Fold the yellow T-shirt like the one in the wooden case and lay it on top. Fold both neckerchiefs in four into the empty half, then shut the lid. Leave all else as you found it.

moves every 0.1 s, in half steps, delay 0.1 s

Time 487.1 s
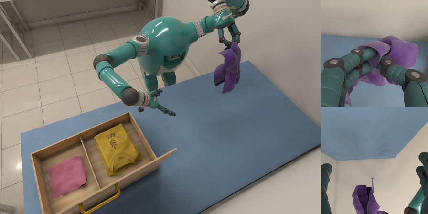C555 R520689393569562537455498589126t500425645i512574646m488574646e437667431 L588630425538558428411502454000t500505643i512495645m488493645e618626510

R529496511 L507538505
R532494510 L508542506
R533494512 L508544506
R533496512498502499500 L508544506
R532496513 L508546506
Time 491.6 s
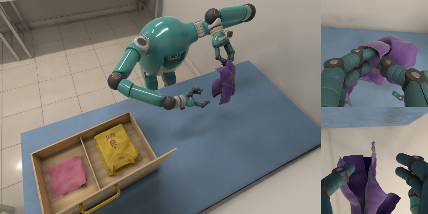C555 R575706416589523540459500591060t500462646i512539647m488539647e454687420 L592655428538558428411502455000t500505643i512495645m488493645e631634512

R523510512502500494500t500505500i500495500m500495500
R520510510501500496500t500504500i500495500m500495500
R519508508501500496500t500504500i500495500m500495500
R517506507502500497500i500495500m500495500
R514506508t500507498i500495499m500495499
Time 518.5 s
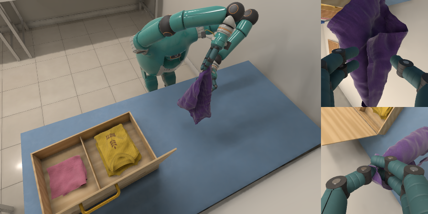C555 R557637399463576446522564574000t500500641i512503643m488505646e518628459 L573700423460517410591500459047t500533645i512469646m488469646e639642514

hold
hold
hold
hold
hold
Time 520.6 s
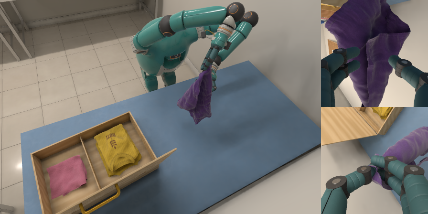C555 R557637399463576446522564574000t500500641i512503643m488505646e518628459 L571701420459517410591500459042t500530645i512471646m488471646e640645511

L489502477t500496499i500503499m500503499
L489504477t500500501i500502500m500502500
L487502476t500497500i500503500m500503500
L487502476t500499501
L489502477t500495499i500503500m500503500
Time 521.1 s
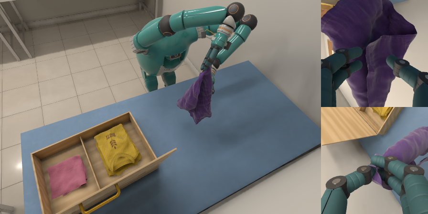C555 R557637399463576446522564574000t500500641i512503643m488505646e518628459 L568702413459517410591500459034t500526645i512474646m488474646e636646505

L490502480t500499500i500501500m500501500
L491502481
L492502484
L494502488m500501500
L494502491
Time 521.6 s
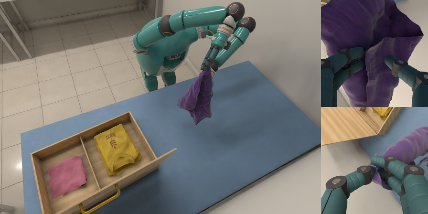C555 R557637399463576446522564574000t500500641i512503643m488505646e518628459 L565702409459517410591500459032t500525645i512476646m488476646e634647501

hold
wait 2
Lt500498499i500501500
Lt500491498i500506499m500506499
Lt500498500i500501500m500501500
Lt500491497i500507498m500507498
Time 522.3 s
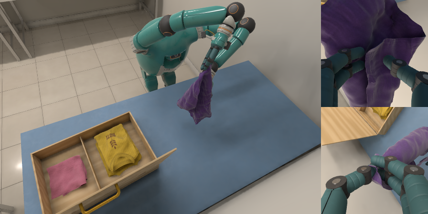C555 R557637399463576446522564574000t500500641i512503643m488505646e518628459 L565702408459517410591500459023t500519644i512479646m488479646e633648501

Lt500503501i500500501m500500501
Lm500499501
Lt500503502
Lt500495499i500503499m500503499
Lt500498500i500503500m500502500
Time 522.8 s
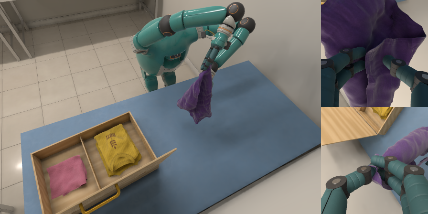C555 R557637399463576446522564574000t500500641i512503643m488505646e518628459 L565702408459517410591500459023t500520645i512479646m488480646e633648501

Lt500495499i500505499m500505499
Lt500499501i500502501m500501501
Lt500495499i500504499m500503499
Lt500487495i500510497m500510497
Lt500498499i500502499m500502499
Lt500496499i500505499m500504499
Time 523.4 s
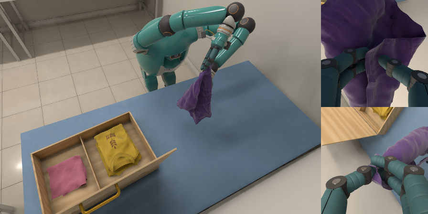C555 R557637399463576446522564574000t500500641i512503643m488505646e518628459 L565702408459517410591500459004t500509642i512488645m488488644e633648501

Lt500505503i500497502m500496502
Lt500499500i500501500m500501500
Lt500505503i500498502m500499502
Lt500501501i500500501m500499501
Lt500494498i500505499m500504499
Lt500498500i500501500m500501500
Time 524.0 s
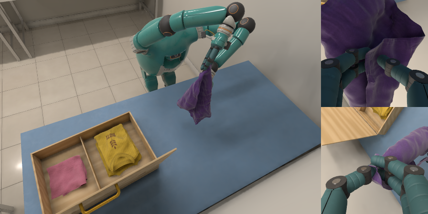C555 R557637399463576446522564574000t500500641i512503643m488505646e518628459 L565702408459517410591500459009t500513645i512487646m488486646e633648501

Lt500494498i500505498m500505498
Lt500503502i500499501m500498501
Lt500496498i500504499m500504499
Lt500490495i500509497m500508497
Lt500486493i500512495m500511496
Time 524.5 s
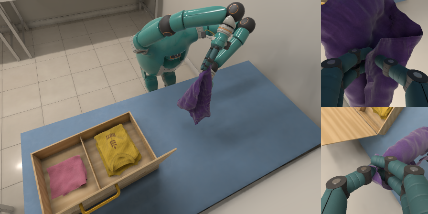C555 R557637399463576446522564574000t500500641i512503643m488505646e518628459 L565702408459517410591500459000t500508643i512492645m488490645e633648501

Lt500482490i500515493m500515494
Lt500479487i500518490m500517492
Lt500479487i500519490
Lt500479487m500517491
hold
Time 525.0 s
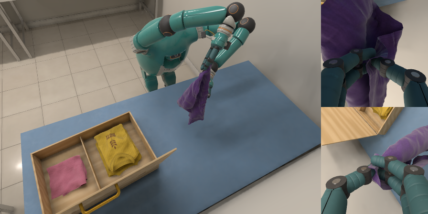C555 R557637399463576446522564574000t500500641i512503643m488505646e518628459 L565702408459517410591500459000t500503642i512494645m488494644e633648501

hold
hold
hold
hold
hold
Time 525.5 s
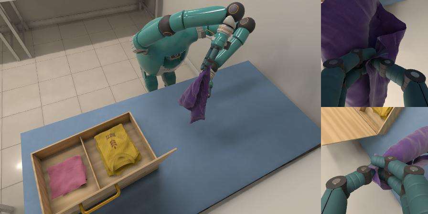C555 R557637399463576446522564574000t500500641i512503643m488505646e518628459 L565702408459517410591500459000t500503642i512494645m488494644e633648501

hold
hold
hold
hold
hold
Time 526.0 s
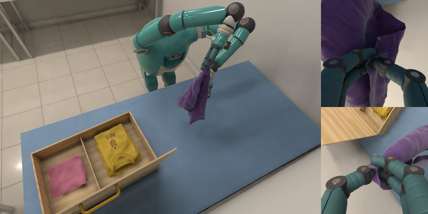C555 R557637399463576446522564574000t500500641i512503643m488505646e518628459 L565702408459517410591500459000t500503642i512494645m488494644e633648501

hold
hold
hold
hold
hold
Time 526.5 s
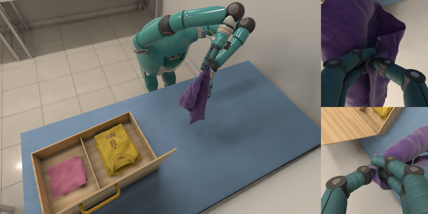C555 R557637399463576446522564574000t500500641i512503643m488505646e518628459 L565702408459517410591500459000t500503642i512494645m488494644e633648501

hold
hold
hold
Le518522503
Le535544506
Le543562506
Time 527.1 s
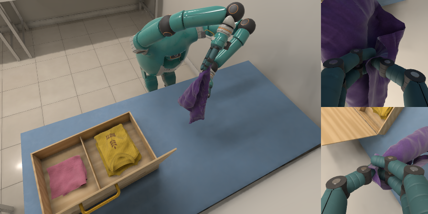C555 R556637399463576446522564574000t500500641i512503643m488505646e518628459 L565702408460517410591500459000t500503642i512494645m488494644e637652501

Le540562506
Le535564506
Le531566505
Le527564504
L503500500e523562506
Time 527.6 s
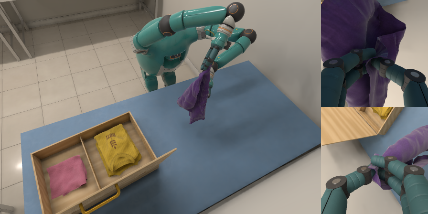C555 R557637399463576446522564574000t500500641i512503643m488505646e518628459 L565702408459517410591500459000t500503642i512494645m488494644e646669503

Le518568503
Le515568503
L500504500e510570503
Le506568502
Le503574502
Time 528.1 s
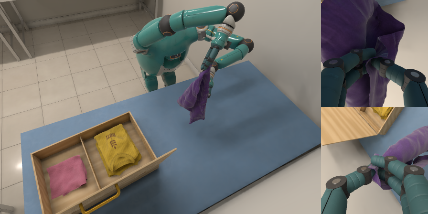C555 R557637399463576446522564574000t500500641i512503643m488505646e518628459 L565702408459517410591500459000t500503642i512494645m488494644e649687504

Le499574502
L500500500500500500500e494576501
R499502502 L502502501e494558501
R497502500 L505498503501500498500e502518504
R496502502501498498500 L507494507503502495500e507486507
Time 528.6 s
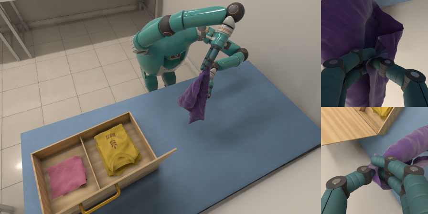C555 R556638399463576446522564574000t500500641i512503643m488505646e518628459 L566702408459518410591500459000t500503642i512494645m488494644e649702504

R495504504504496498500 L509492509505502493500e510474510
R495502504504494498500 L510492510505502493500e510466510
R494506501503494500500 L512496511506502492500
R493506503503494500500 L513492512505504489500
R492506504504492498500 L515488513507504490500
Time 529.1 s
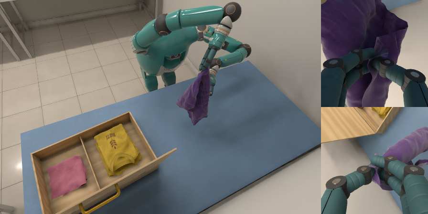C555 R555639400467577446519562576000t500500641i512503643m488505646e512625457 L569700411459525412590495456000t500503642i512494645m488494644e652693507

R491506506506492499500 L517490514508504489500
R489506505506492499500 L518488516509504487500
R490508503506490499500 L520488517509506487500
R489508505507490497500 L522486518509506487500
R491510506507490497500 L524486517510504485500
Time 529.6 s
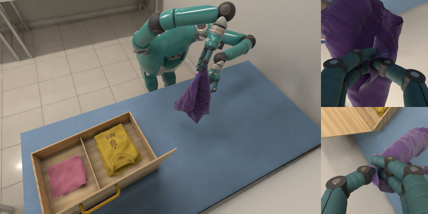C555 R552641401473580447513557581000t500500641i512503643m488505646e503623455 L574698415459537417587488452000t500503642i512494645m488494644e654679513

R491510506507488497500 L523486519512504484500
R490510507507488497500 L523486519512506484500
R488510506507488497500 L522484521512506484500
R488510506507488497500 L524482522513506482500
R490512507507488497500 L527482521514506480500
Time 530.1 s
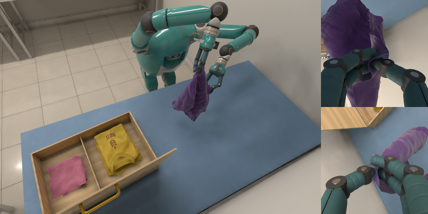C555 R550643403480584449505553585000t500500641i512502643m488505646e494622452 L581694421462551423582480446000t500503642i512495644m488494644e655667520

R489512509507486497500 L527482521514506480500
R489514509507486497500 L524482522514506483500
R491514509508486499500 L521480522514508483500e493472510
R491516509508486499500 L522478521514508480500
R493518510508486496500 L524476522514506480500
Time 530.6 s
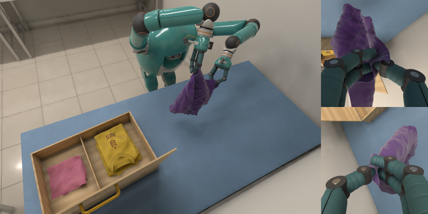C555 R547647406488587453495547588000t500500641i512502643m488505645e486622449 L588689427468567433574474438000t500503642i512495644m488495644e654660523

R492518511508486496500 L522476521514506480500
R492518511508486499500 L522476521514506480500
R495518511508486499500 L520478520514506480500
R495520511507488497500 L518476520513506482500
R496520512507488497500e478516482 L514474518513508482500
